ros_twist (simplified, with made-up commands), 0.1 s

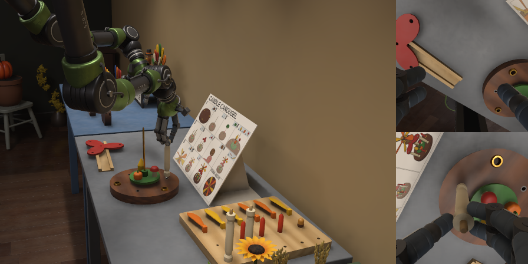R 572 -69 173, -2 1 -100, -99 -14 2, 13, tips 0 -16 145, 12 14 146, -12 14 147. L 665 191 249, -13 -3 -99, 5 -100 3, 75, tips 0 47 145, 12 -46 147, -12 -45 147. Base. Camera -458 -1070 685, 72 61 -32, 65 -76 3

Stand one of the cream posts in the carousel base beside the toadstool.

right_twist: {linear: {x: 0.000, y: 0.002, z: -0.021}, angular: {x: 0.00, y: 0.00, z: 0.00}}
right_gripper: {position: 0.000}
right_thumb: {thumb_x: 0.000, thumb_y: 0.000, thumb_z: 0.000}
right_index: {index_x: 0.000, index_y: 0.000, index_z: 0.000}
right_middle: {middle_x: 0.000, middle_y: 0.000, middle_z: 0.000}
left_twist: {linear: {x: 0.000, y: 0.000, z: 0.000}, angular: {x: 0.00, y: 0.00, z: 0.00}}
left_gripper: {position: 0.076}
left_thumb: {thumb_x: 0.000, thumb_y: 0.000, thumb_z: 0.000}
left_index: {index_x: 0.000, index_y: 0.000, index_z: 0.000}
left_middle: {middle_x: 0.000, middle_y: 0.000, middle_z: 0.000}
cmd_vel: {linear: {x: 0.000, y: 0.000}, angular: {z: 0.00}}
